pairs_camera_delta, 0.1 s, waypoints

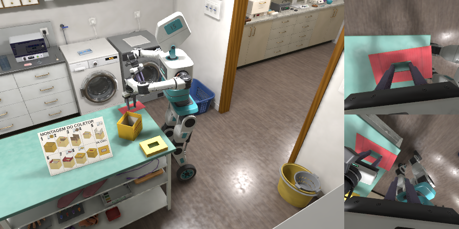R -256 -265 2269, 30 85 42, 52 -52 68, 26. L -352 -64 2265, -1 79 61, 80 -36 48, 51. Base. Camera 1348, 1 -79 -61

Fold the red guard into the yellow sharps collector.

R: position x=-1 y=+1 z=-1 rotation rx=-0.7 ry=+0.1 rz=-0.3 | L: position x=+1 y=-6 z=-5 rotation rx=+0.3 ry=+0.2 rz=-0.2 grip=+8 | base forward=+0 left=+0 turn_left=+0.0
